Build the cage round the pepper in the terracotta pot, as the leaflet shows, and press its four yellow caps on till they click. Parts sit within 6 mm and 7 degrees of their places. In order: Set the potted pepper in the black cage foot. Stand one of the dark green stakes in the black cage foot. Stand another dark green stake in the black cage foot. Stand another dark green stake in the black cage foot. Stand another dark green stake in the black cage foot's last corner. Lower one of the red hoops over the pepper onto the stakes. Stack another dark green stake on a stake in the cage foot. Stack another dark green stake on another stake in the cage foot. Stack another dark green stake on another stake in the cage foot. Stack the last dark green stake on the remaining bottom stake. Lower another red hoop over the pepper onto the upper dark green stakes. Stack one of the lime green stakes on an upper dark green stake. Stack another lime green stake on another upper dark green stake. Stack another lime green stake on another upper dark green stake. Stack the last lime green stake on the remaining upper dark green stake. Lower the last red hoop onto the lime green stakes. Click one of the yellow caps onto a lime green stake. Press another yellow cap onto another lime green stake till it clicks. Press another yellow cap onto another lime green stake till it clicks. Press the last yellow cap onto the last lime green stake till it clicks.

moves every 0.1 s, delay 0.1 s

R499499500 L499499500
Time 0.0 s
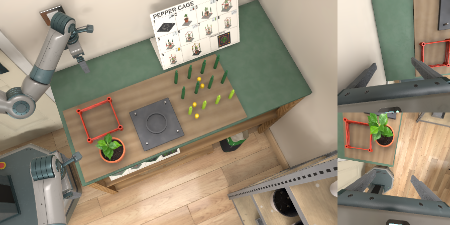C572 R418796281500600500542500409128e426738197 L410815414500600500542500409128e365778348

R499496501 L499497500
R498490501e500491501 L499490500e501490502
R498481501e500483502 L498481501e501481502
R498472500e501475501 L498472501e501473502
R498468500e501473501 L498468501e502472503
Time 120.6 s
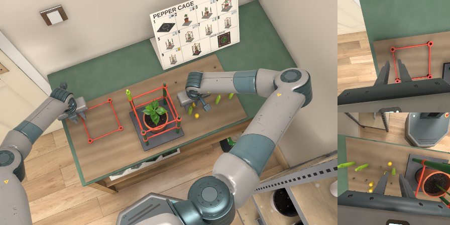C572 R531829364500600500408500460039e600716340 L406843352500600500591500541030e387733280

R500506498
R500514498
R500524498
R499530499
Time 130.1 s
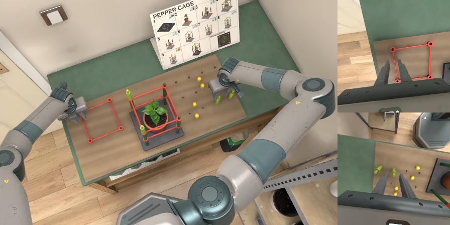C572 R564830378500600500408500460041e612710330 L406843352500600500591500541030e387733280

R499506499500501500500
R499514499
R499525499
R500530499
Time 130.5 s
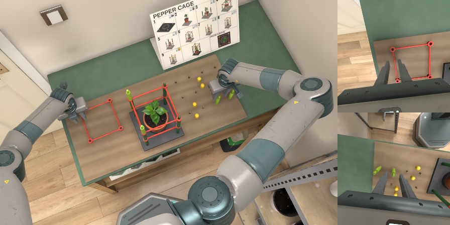C572 R564833378500600500408500461041e611711331 L406843352500600500591500541030e387733280

R499527499
R500519498
R500509498
hold
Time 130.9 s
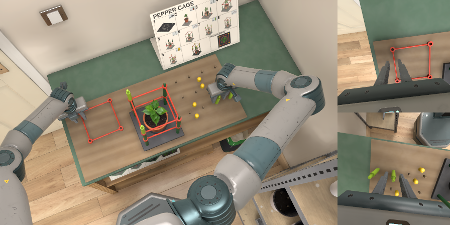C572 R563842378500600500408500461041e607715334 L406843352500600500591500541030e387733280

hold
R499498498500500500460
hold
R499499499
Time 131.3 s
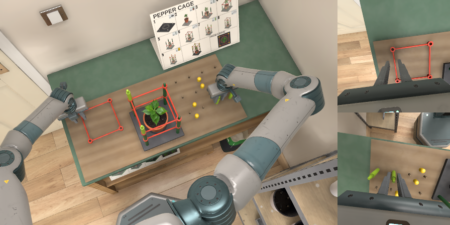C572 R564843378500600500408500461023e607716334 L406843352500600500591500541030e387733280

hold
R500497499
R500490499
R499481499
R498468499
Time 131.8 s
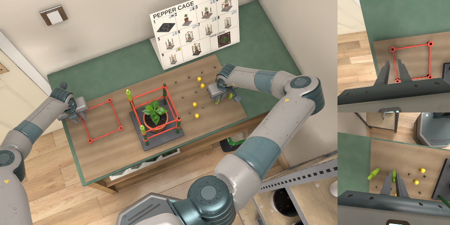C572 R564842378500600500408500461015e607715334 L406843352500600500591500541030e387733280

R495458498
R486448498
R478443497
R470441497
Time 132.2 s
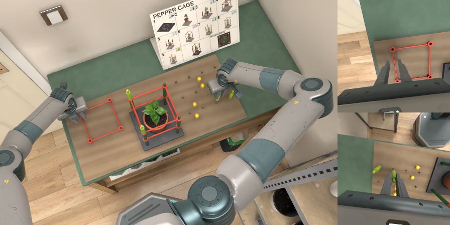C572 R563831378500600500408500461015e612710330 L406843352500600500591500541030e387733280

R466442497
R463443497
R461444497
R459446497e487493515
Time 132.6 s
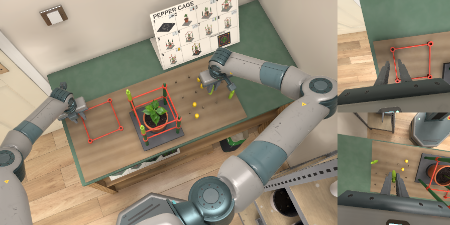C572 R550808377500600500408500461015e613706329 L406843352500600500591500541030e387733280

R458447497e482492519
R455449497e478492522
R454451496e474494524
R451453496e469494527
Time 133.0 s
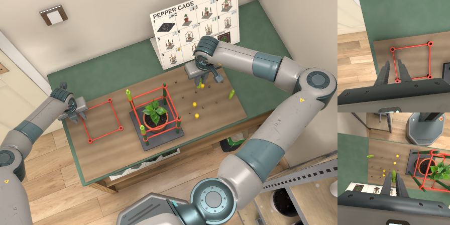C572 R535789377500600500408500461015e608704335 L406843352500600500591500541030e387733280

R449456496e465490529
R446460496e460490530
R445467496
R451482496
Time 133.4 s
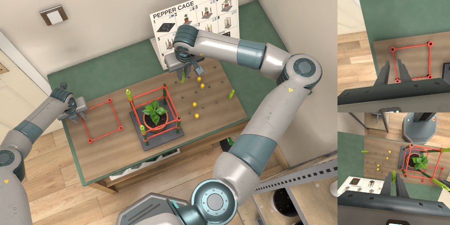C572 R520775376500600500408500461015e596700344 L406843352500600500591500541030e387733280

R462497497
R478507497
R491510498
R499508498
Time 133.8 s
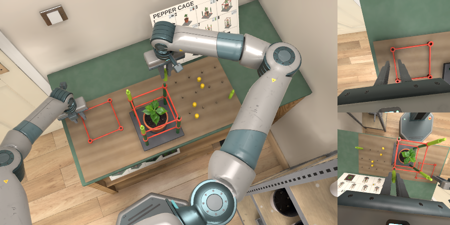C572 R502770375501600500408501461015e584700351 L406843352500600500591500541030e387733280

R500504498
R500502498
hold
hold
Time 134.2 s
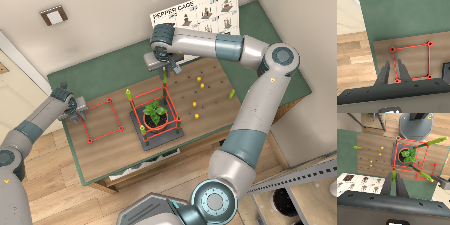C572 R502772375500600500408500461015e584701351 L407843352500600500591500541030e387733280

hold
hold
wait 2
R499504498
R499510498
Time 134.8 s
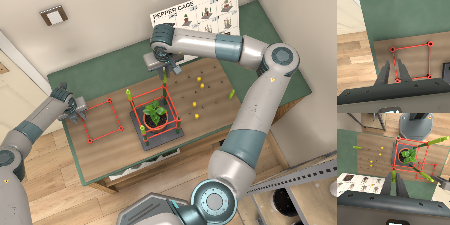C572 R502773375500600500408500461015e584701351 L406843352500600500591500541030e387733280

R500515499
R500516499
R500514499
R500511498
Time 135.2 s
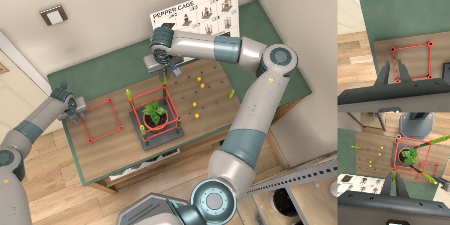C572 R502778375500600500408500461015e584703351 L406843352500600500591500541030e387733280

R500506498
hold
hold
hold
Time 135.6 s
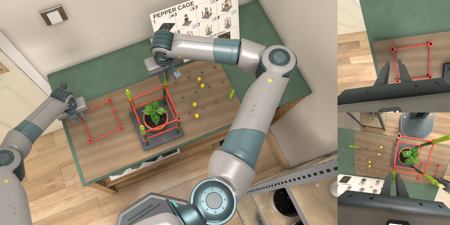C572 R502781375500600500408500461015e584704351 L406843352500600500591500541030e387733280

R500503498
R500506498
R500509498
R499509499500500500523
R499506499
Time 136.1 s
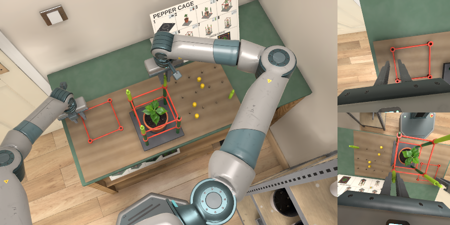C572 R502783375500600500408500461015e584705351 L406843352500600500591500541030e387733280

hold
hold
R500497498
R500491498
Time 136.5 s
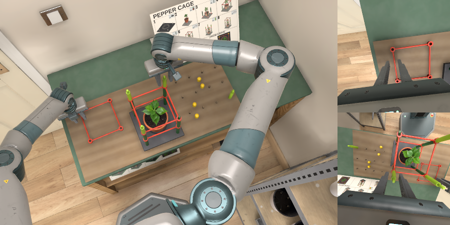C572 R502785375500600500408500461038e583706351 L406843352500600500591500541030e387733280

R500482499
R502467501500500500503e501486500 Le504503501
R506457504
R518462511
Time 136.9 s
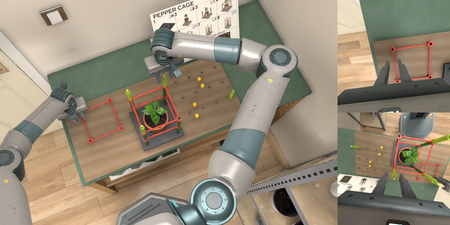C572 R503779375500600500408500461041e584704351 L406843352500600500591500541030e387733280

R532477518
R546497520
R552513519
R554524514 L500499499
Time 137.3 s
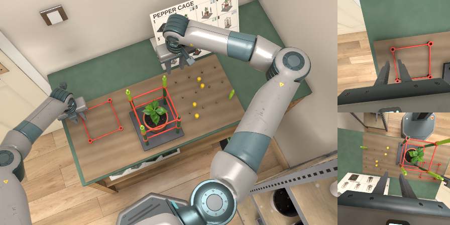C572 R515771382500600499408500461041e591700347 L406843352500600500591500541030e387733280

R554529510
R552532506
R552534503
R551535502
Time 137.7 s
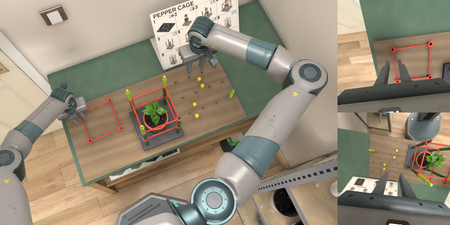C572 R534782386500600499408500461041e602703339 L406843352500600500591500541030e387733280

R551536500501500500500
R550537499
R549538498
R548538497
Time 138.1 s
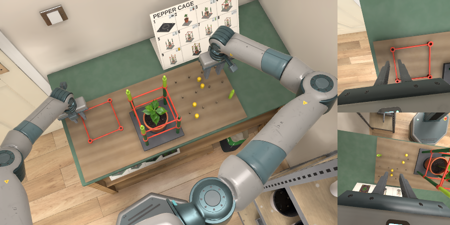C572 R552796387500600499408500461041e611704331 L406843352500600500591500541030e387734280

R547540495
R545542494
R543544493
R537546493
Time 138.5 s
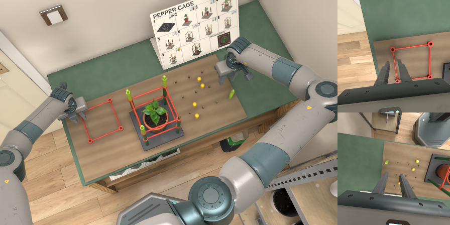C572 R569811386500600499408500461041e616705326 L406843352500600500591500541030e387734280

R530546494
R519538496
R509527498
R502514498
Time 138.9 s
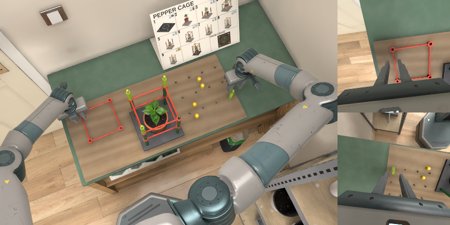C572 R579827385500600499408500461041e616708326 L406843352500600500591500541030e387734280

hold
hold
hold
hold
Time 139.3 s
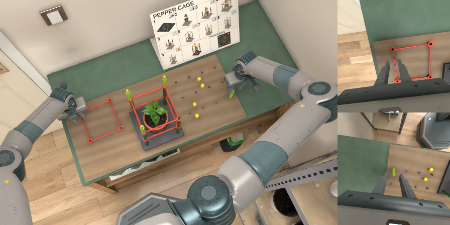C572 R580829385500600500408500461041e615709327 L406843352500600500591500541030e387734280

R500506499e494502507
R500514499e491505509
R499525499e486510514
R500530499
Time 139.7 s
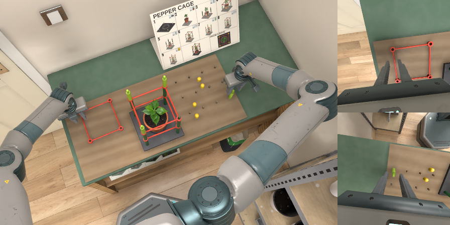C572 R580833385500600500408500461041e614710328 L406843352500600500591500541030e387734280

R500527499
R500519499
R499509498
R500502498
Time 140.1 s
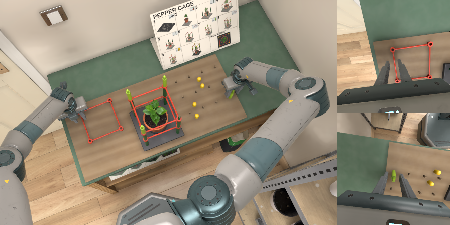C572 R580842385500600500408500461041e609714332 L406843352500600500591500541030e387734280

R500499498
R500499498501499500460
hold
hold
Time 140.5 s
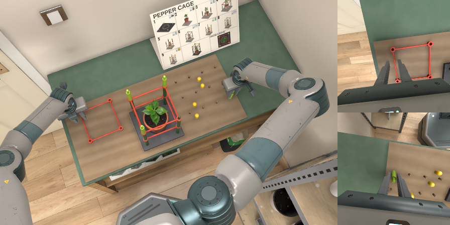C572 R580843385500600500408500460015e609714332 L406843352500600500591500541030e387734280

hold
R499497499
R499490499
R499482499
R498470499
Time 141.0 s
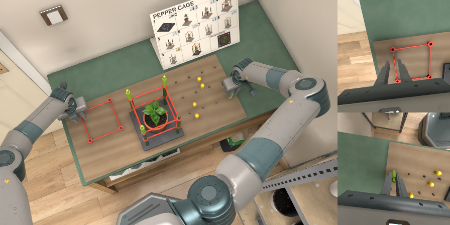C572 R580841385500600500408500460015e610714332 L406843352500600500591500541030e387734280

R494461497
R484454494
R473450492
R465449488
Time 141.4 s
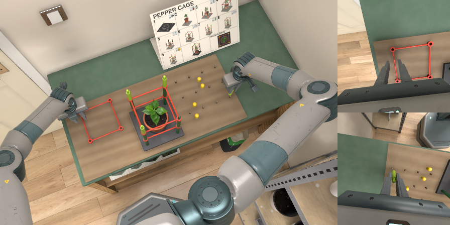C572 R576828384500600501408500460015e614709327 L406843352500600500591500541030e387734280

R461450486
R459452483499500500500
R459453481
R460454479
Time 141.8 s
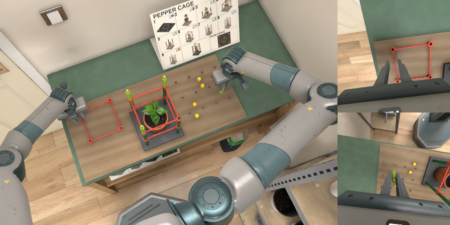C572 R562810379500600501408501460015e617705325 L406843352500600500591500541030e387734280

R460454477
R460455475
R459455474
R460456472
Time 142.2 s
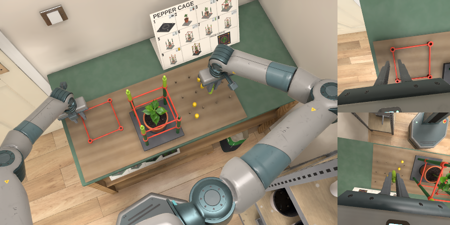C572 R550796372500600501408501460015e617703325 L406843352500600500591500541030e387734280

R461457470
R462458468
R462459465e484494519
R463461463e482492521
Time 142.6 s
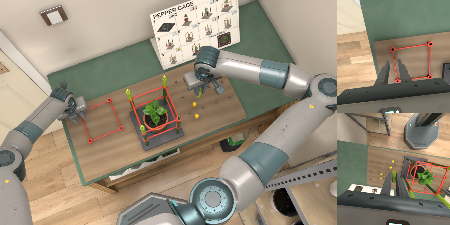C572 R534778361500600501408500460015e614702329 L406843352500600500591500541030e387734280

R463464460
R465472458
R468483459
R478500468
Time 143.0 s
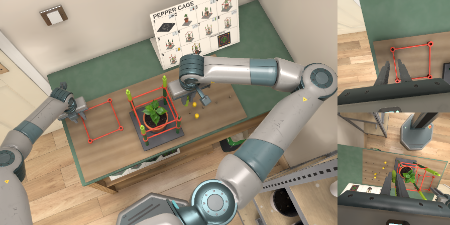C572 R522767347500600501408501460015e607700335 L406843352500600500591500541030e387734280

R487514480
R495517490
R498514496
R500507498
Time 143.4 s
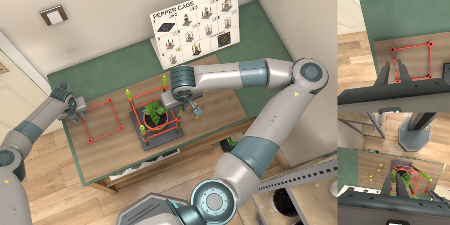C572 R517771340500600500408500460015e602701340 L406843352500600500591500541030e387734280

R499504498
R499501498
hold
R500500499
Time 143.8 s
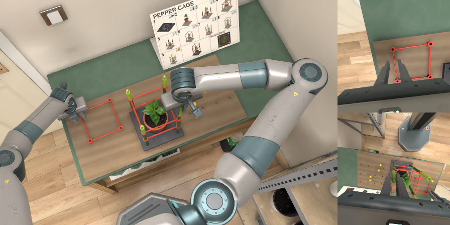C572 R517772340500600500408500460015e602702340 L406843352500600500591500541030e387734280

hold
hold
hold
hold
R499504498
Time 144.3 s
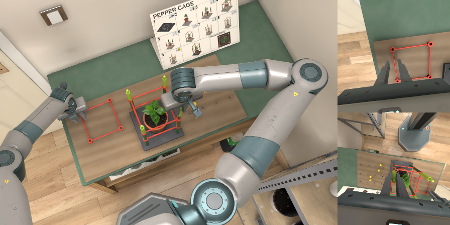C572 R517773340500600500408500460015e602702340 L406843352500600500591500541030e387734280

R499510498
R500515498
R500516499
R500514498
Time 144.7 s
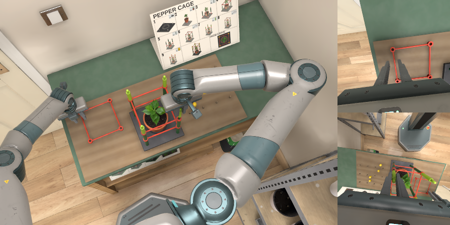C572 R517776340500600500408500460015e602703340 L406843352500600500591500541030e387734280

R499511499
R500506498
hold
hold
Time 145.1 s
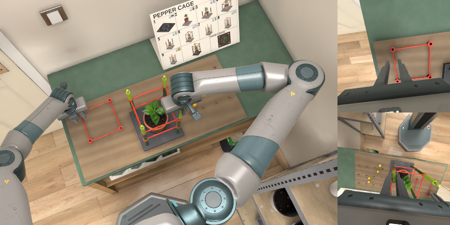C572 R517781340500600500408500460015e601704340 L406843352500600500591500541030e387734280

hold
L500504498
L500511498
L501519499
R499500499 L501522499
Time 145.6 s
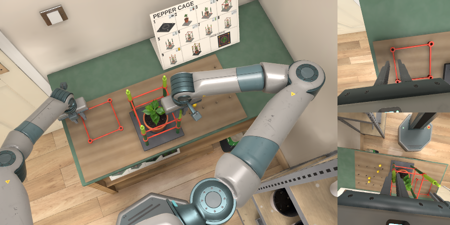C572 R517781340500600500408500460015e602705340 L406844352500600500591500541030e388735280

R499503499 L501520499
R499506498 L500515498
R500508498
R500509498 L500502498
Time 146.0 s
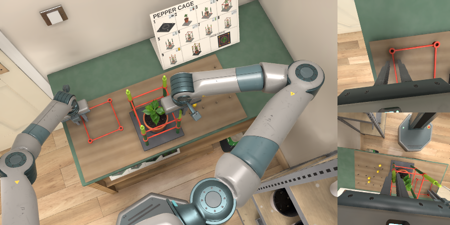C572 R517782341500600500408500460015e601705340 L407853352500600500591500541030e393741280

hold
hold
hold
R500499498500500500523 L500499498500500500470
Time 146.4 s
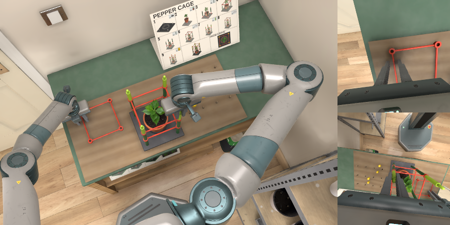C572 R517785340500600500408500460015e601706340 L407853352500600500591500541030e393742280

hold
hold
hold
R499498499 L500497498
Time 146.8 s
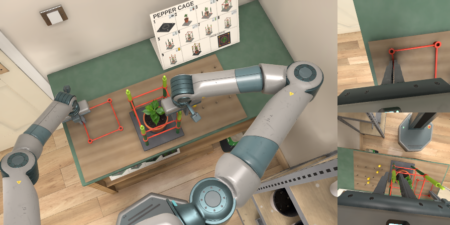C572 R517785340500600500408500460038e601706340 L407854352500600500591500541005e394742280

R499491499e498493502 L500490498
R499483500500500500494e500492501 L499479499
R497474505e499490502 L499463499
R496473514 L500448498e476463503
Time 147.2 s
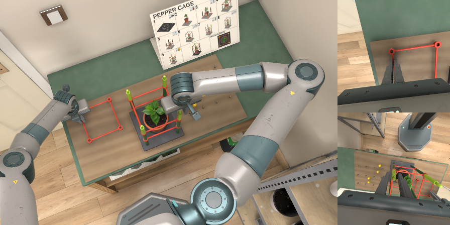C572 R517781341500600500408500460032e601704340 L407849352500600500591500541005e391740280

R496490530 L501437498e474455502
R499512542 L502433498e477453501
R504530549 L504432498e481455500
R509538550 L505432498e486456501
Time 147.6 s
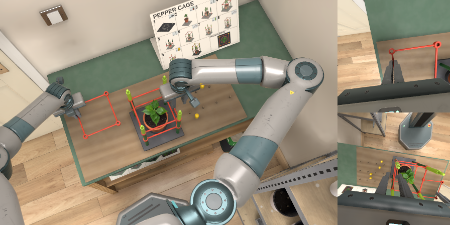C572 R516780352500600499408500460032e600703341 L407828352499600501591500541005e381724280

R514541548 L507432498e490457501
R517543545 L508432498e492458499
R519543544 L511432497500501499500e495459500
R520544542 L514433497e499460501
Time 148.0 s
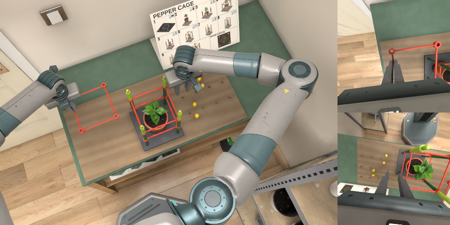C572 R520793368500600499408499460032e599706342 L409807352499600501591500541005e376707279

R522545541 L518435497
R523546541 L522437497
R525545541 L528438497
R525545539 L533442497e518468508
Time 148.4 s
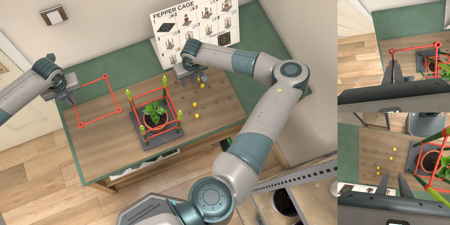C572 R528811385500600499408499460032e596711343 L416781352500600501591500540005e375693279

R526546537 L541449496e524469510
R526547536 L548455495
R526547533 L555464494
R524546529 L560473495
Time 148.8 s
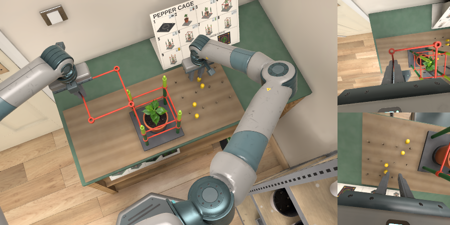C572 R537828399500600499408499460032e590718346 L431763351500600501591500540005e381680281

R517538520 L563485495499501500500
R510529510 L565494495e546497518
R503516502 L565504495
L562511494
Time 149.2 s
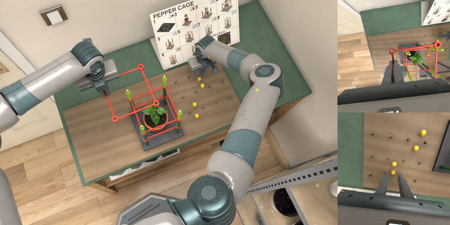C572 R543841407500600499408499460032e584726348 L454758351499600500592501540005e395676287

L550519495501500499500
L535523496
L518521497
L507515498
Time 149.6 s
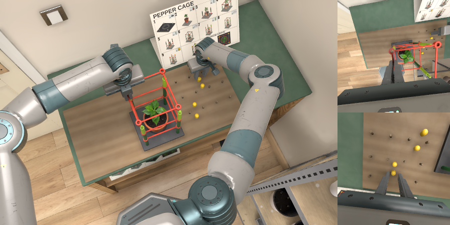C572 R543842406500600500408500460032e583727348 L472765350500600500592500540005e409680292

L501509498
hold
L500502498
hold
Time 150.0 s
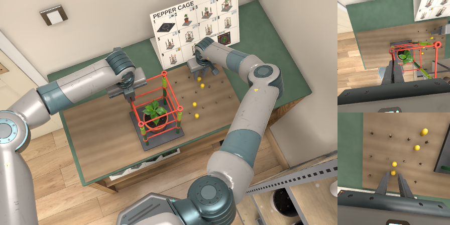C572 R542842407500600500408500460032e583727348 L472768350500600500592500540005e410683293

hold
R500499499
hold
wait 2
L499503497
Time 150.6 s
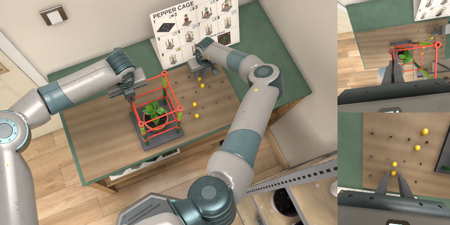C572 R543843407500600500408500460032e583727348 L473769350500600500592500540005e410683293

L499508497
L499512497e502507501
L499512498
L499511498
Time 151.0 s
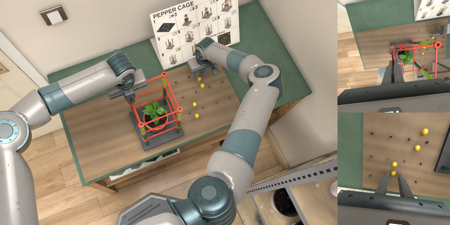C572 R543843407500600500408500460032e583727348 L472771349500600500592500540005e410684293

L500509498
L500506498
hold
hold
